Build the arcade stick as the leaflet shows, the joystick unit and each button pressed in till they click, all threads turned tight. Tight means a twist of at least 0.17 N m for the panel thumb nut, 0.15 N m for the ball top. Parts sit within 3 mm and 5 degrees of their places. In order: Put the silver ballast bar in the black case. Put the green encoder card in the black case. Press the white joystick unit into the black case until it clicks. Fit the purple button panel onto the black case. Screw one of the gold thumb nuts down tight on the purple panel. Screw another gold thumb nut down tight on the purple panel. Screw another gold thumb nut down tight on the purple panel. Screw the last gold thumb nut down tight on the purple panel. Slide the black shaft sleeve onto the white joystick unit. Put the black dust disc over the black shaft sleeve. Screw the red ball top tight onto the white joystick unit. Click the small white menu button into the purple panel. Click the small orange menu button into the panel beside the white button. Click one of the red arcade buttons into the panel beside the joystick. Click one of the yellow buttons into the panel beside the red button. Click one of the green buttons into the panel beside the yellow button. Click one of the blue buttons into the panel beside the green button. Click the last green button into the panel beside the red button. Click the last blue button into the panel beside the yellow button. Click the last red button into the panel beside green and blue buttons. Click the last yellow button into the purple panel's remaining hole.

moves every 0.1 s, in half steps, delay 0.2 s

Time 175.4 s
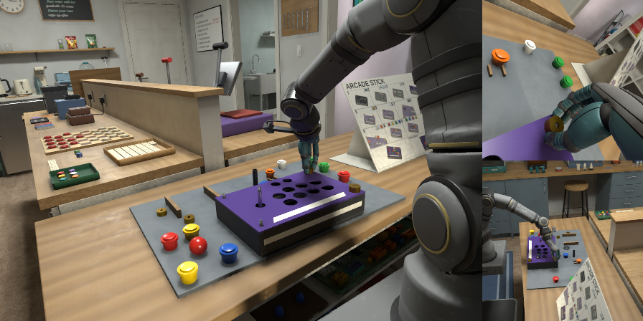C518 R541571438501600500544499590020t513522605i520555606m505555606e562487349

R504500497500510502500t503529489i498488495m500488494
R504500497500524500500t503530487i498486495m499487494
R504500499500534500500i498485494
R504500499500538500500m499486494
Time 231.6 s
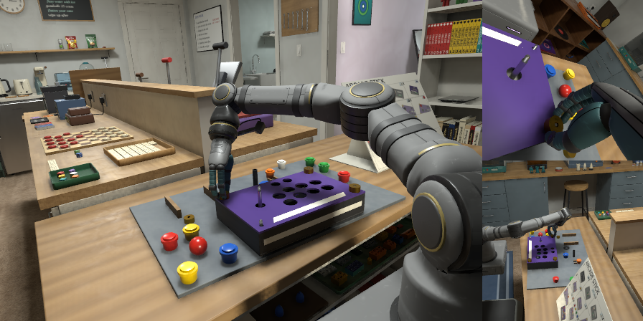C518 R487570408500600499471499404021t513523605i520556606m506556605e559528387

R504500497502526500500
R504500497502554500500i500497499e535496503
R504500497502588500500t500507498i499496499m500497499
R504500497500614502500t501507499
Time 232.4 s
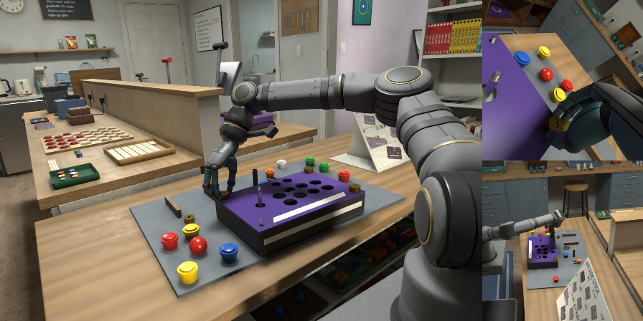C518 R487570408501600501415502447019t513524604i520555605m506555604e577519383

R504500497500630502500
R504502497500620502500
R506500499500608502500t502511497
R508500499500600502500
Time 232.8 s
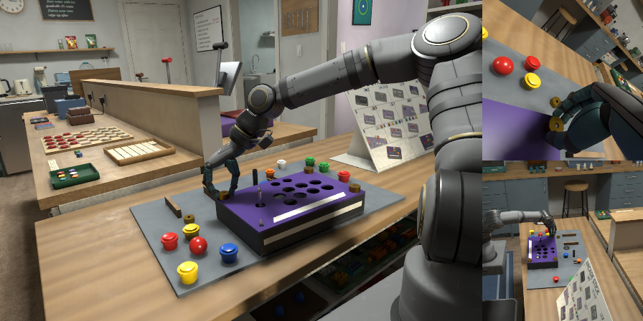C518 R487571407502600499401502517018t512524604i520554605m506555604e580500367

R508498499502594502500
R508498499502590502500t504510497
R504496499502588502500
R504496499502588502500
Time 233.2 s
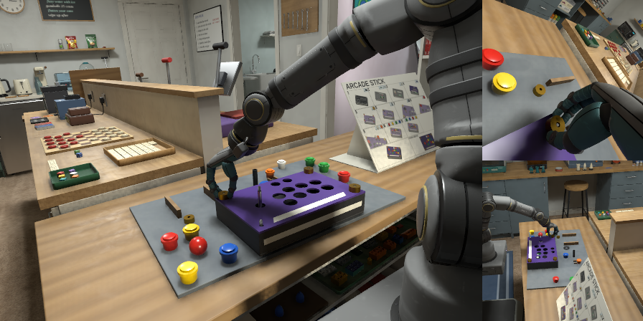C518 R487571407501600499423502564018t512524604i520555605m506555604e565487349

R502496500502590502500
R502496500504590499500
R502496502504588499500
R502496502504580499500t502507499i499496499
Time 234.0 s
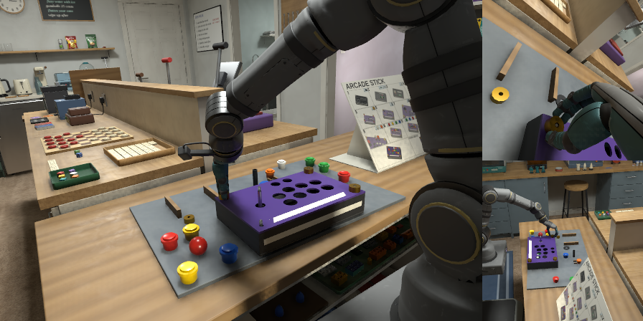C518 R487571408500600500497500600021t512522604i520555605m506556605e552486343

Rt501499500i500503500m500503500
R504500499t501498500i500503500
hold
hold
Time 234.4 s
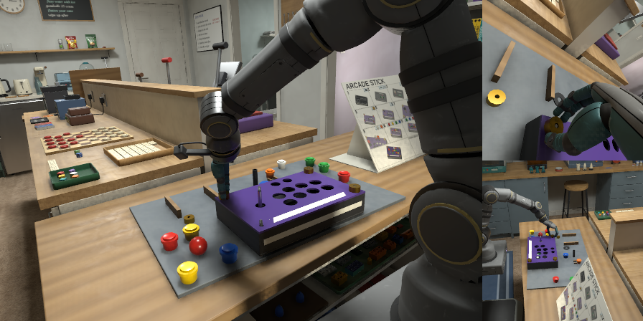C518 R487570408500600500500500600026t513521604i520559605m506559605e552487344

R504502499t500503501i500495500m500496501
R504504499
Ri500495500m500496501
Rt500499500i500494500m500494500
Rt500506498i499497499m500497498
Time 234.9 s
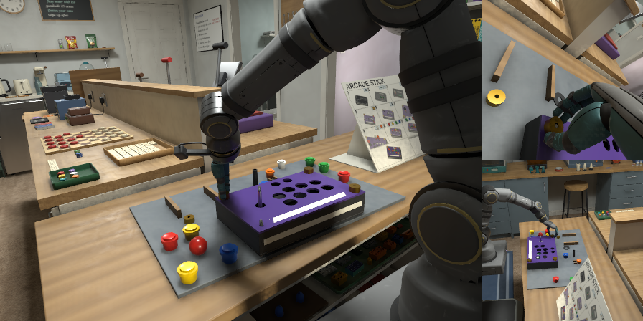C518 R487571408500600500500500600021t513521605i520555606m506556606e552487344

R504502497500502500500t501518494i498492497m499492496
R504502497500512500500t503529489i498488495m499488494
R504500497500524500500t503530488i498486495m499487494
R506500499500534500500m499486494e475518534
R506500499500538500500i497486495
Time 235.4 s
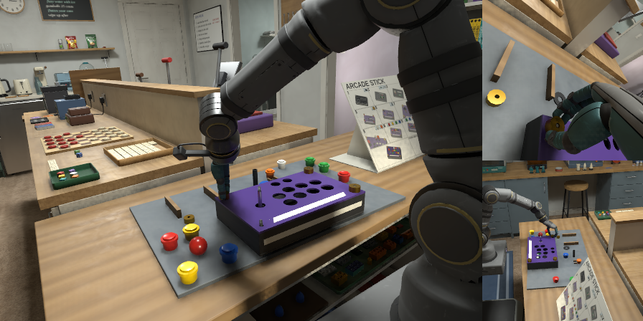C518 R487571408500600500504500600017t513524604i520553605m505554605e551487344

R506500499500540500500t503526490i498488496m499487495
R506500499500540500500
R506500499500540500500t505529488i498486495m500486494
R506500499500540500500i497486495
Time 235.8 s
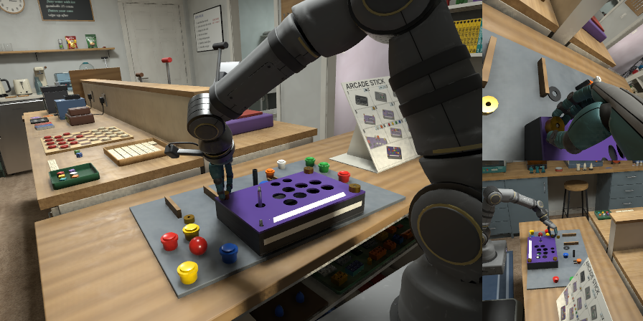C518 R487571408500600500525500597016t511524604i521553605m504554605e548489347

R506500499500540500500t507528488
R506500499500540500500
R506500499500540500500
R506500499500540500500
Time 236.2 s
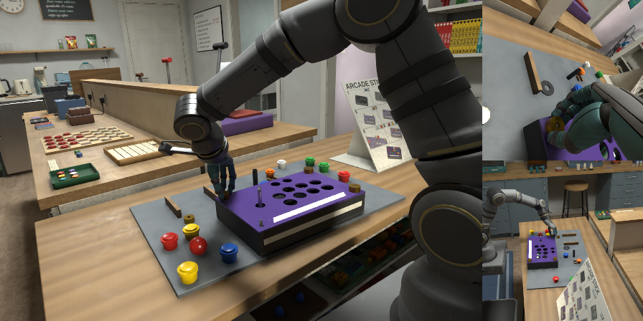C518 R487571408500600500545500589016t510525604i521552605m505554605e545491350

R506500499500540500500
R506500499500540500500
R506500499500540500500t509527489m500487494
R506500499500538500500
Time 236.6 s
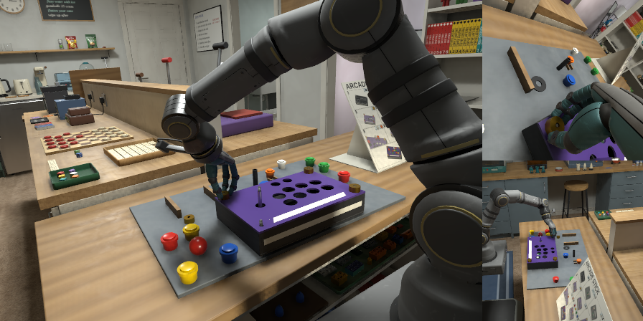C518 R487571408500600500563500578016t509525604i521552605m505554605e541494353

R506500497500528500500
R506500497500518500500t510525489i497488495m499488494
Rt511525490
Rm499488495
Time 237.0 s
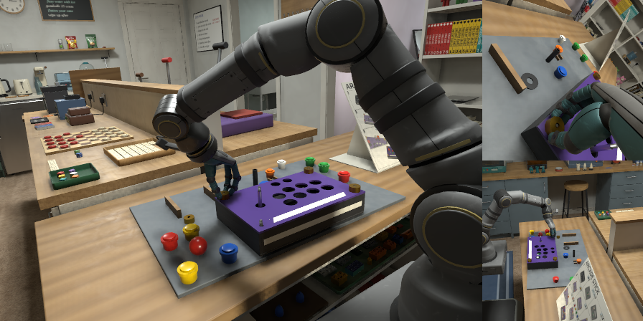C518 R487571408500600500575500566016t509525604i521552605m505554605e538496355

hold
Rt511526489i496487495m500488495
R506500499500506500500
R506500499500518500500
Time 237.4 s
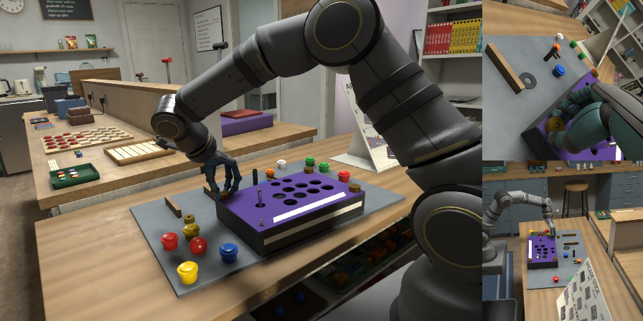C518 R487571408500600500576500565016t510525604i521552605m504554605e538496355

R506502499500528500500
R506502499500536500500t510528488m500487494
R506500497500538500500
R506500497500540500500
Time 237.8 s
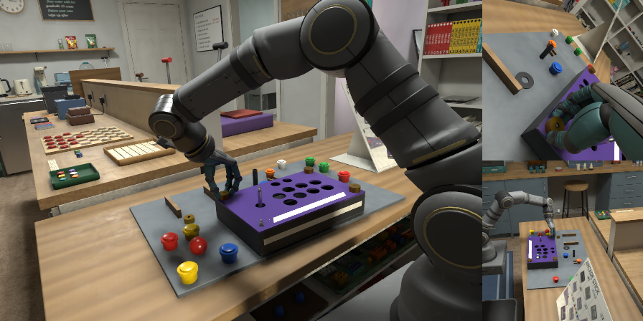C518 R487571408500600500583500556016t511524604i520552605m505554605e536498356

R506500497500540500500
R506500497500540500500
R506502497500534500500
Rt513527488m499487494
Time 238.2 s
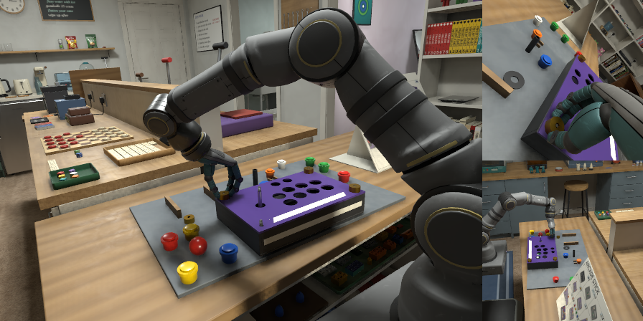C518 R487571408501600500593499538016t510524604i521552605m505554605e533502358

hold
hold
hold
R504500501500502502500t510521493i498488496m500492497
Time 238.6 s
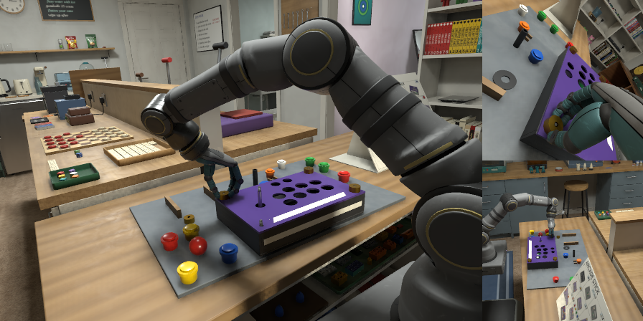C518 R487571407501600500596499529016t511525604i520554605m505552604e531503359

Rt504507498i499496499m500497499
Rt500499500i500501500m500501500
R504500501500502502500t500499500
Rt501499500i500502500m500502500
Rt501498500i500502500m500502500
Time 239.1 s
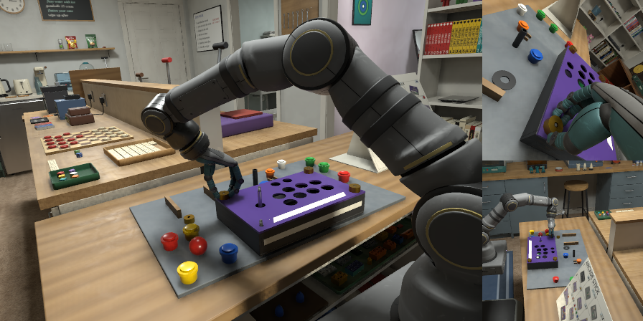C518 R487571407501600500596500528020t509522604i521555605m505554605e531503359

Rt502495500i500506500m500506500
Rt503494500m500508500
hold
Rt501498500m500503500
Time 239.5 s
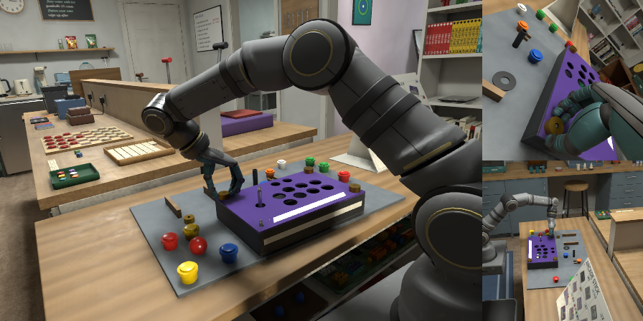C518 R487571408500600500596500527029t511518604i521560605m505559605e531504359

R504488497500496500500t500499500i499502500m500501500
R504464497500492500500
R498448498500478500500
R490446500500456500500i500501500e503492491
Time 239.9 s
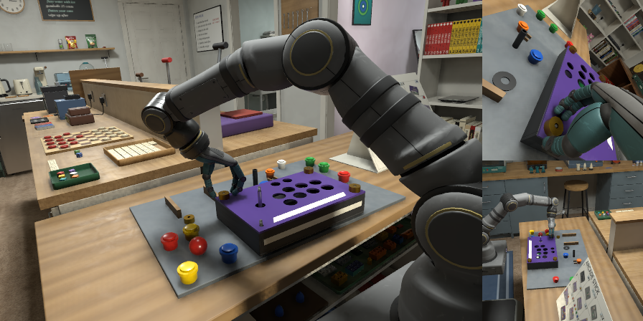C518 R487569408500600500596500529034t512516604i520562605m505562605e532503359

R478466499500438500500
R467488499500428500500
R457510499500424500500
R453526499500424502500
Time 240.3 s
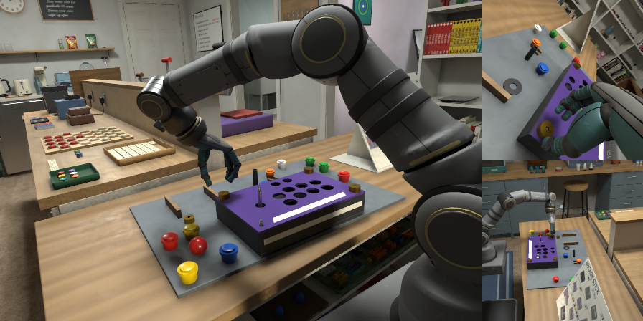C518 R484562408500600500585500553035t512515604i520563605m505563605e535499356

R449532500500422502500
R449536500500422502500
R449536500500422502500
R449538500500422502500
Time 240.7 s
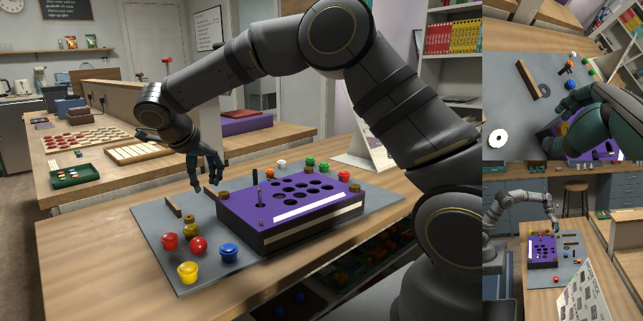C518 R475567408501600500555500583035t512515604i520563605m505563605e536498355

R455538499500428502500
R465540497500440502500
R477534497500456502500
R490524498
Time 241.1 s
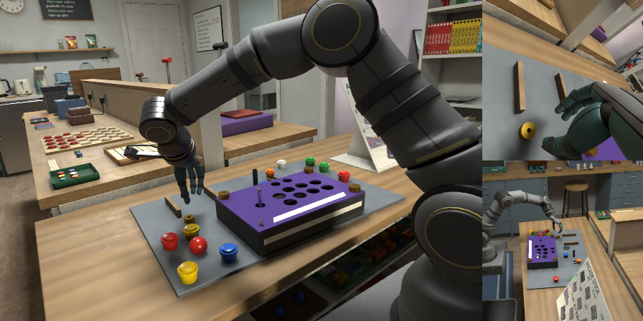C518 R467573408501600500519500598035t512515604i520563605m505563605e537497355

hold
hold
hold
hold
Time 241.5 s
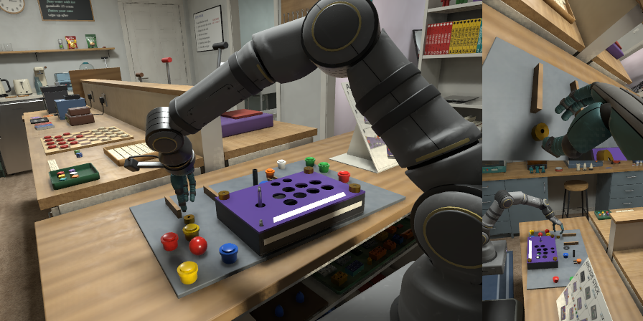C518 R465576408500600500508500600035t512515604i520563605m505563605e537497355

hold
hold
R504500499
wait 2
R506522501
R506544501t500503500i500497500m500498500e477530524
R506556501t500508500i500491500m500492500
R506554499t500505500i500495500m501496500
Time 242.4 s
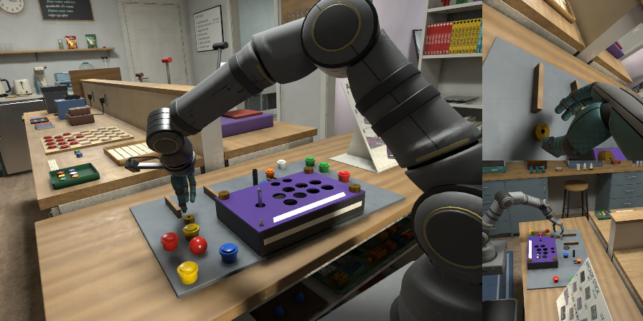C518 R466578408500600500508500600034t512516604i520563605m505562605e536498356

R504536499t501505499
R504520497t501500500i500498500m500499500
Rt500498500i500495500m500496500
hold
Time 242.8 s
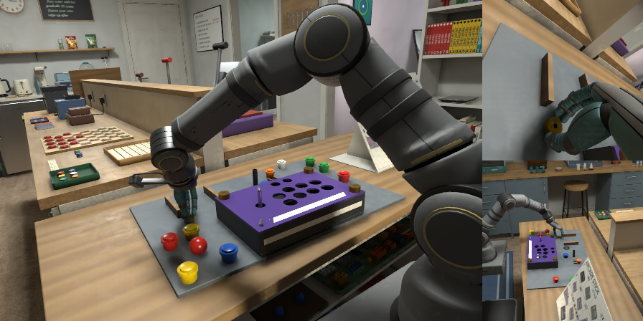C518 R466585408500600500508500600023t513522604i520557605m506558605e535500358

Rm500495500
Rt500503500m500500499
Rt501508499i500498499m500499499
Rt501509499i499497499
R504484497t501509498i499496498m500497499
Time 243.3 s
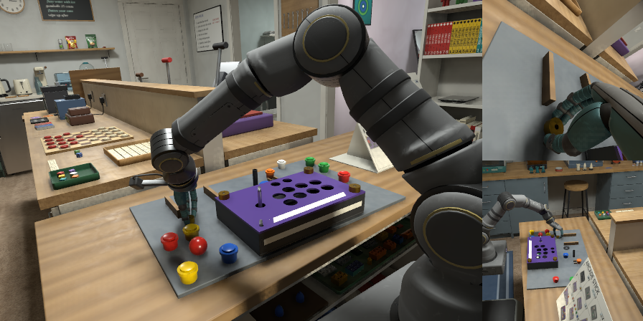C518 R466585408500600500508500600021t513520604i520553606m505554605e535500358

R505456495i499495498m500496499
R508428476500490500500i499494498
R513408443500476500500
R517406412500458500500t500508498
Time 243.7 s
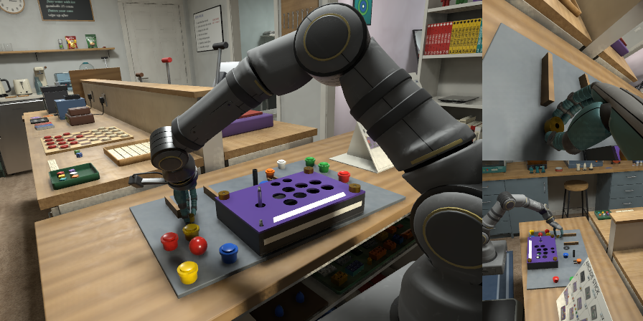C518 R466581408500600500508500600019t513522604i520553605m506554605e537498356

R521418398500440500500t500509498m499496499
R519434402500428500500t500510498
R519450414500420500500
R517460427500416500500
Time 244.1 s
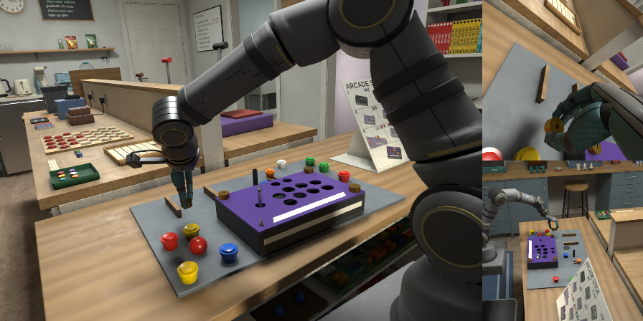C518 R467569398500600500490500600019t513522604i520553605m505553605e544490348

R517466437500414500500
R517468443500414498500
R518472447500416498500
R517480453500416500500
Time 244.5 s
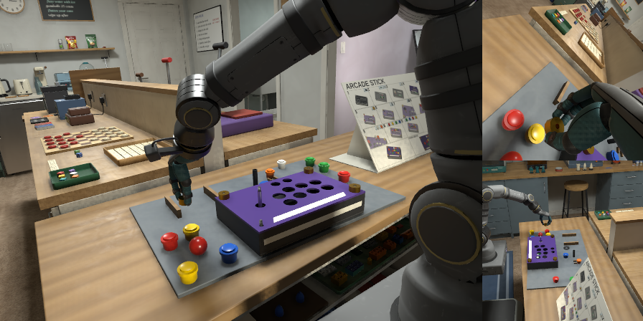C518 R470562385500600500449500586018t512522604i520553605m505553605e555484335

R514494459498414500500
R512508472498420502500
R509520482498430502500
R509522491499450504500
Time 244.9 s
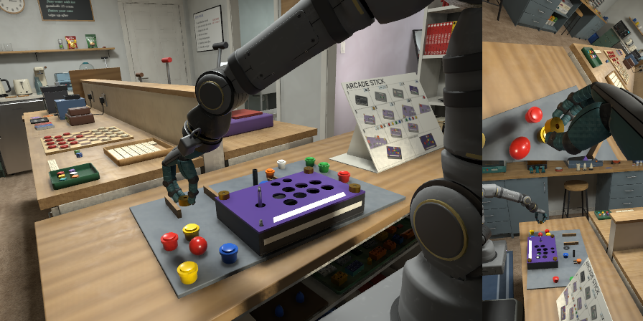C518 R471559377502600500413502550018t512522604i520553605m505553605e559483326

R509518495500470502500
hold
hold
hold
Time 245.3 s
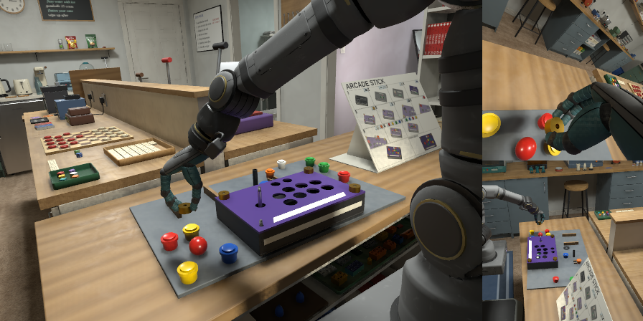C518 R471562375501600500403501525018t512522604i520553605m505553605e559483329

hold
R508500499
hold
Rm500495498 B498497500
B492486500
B485472500
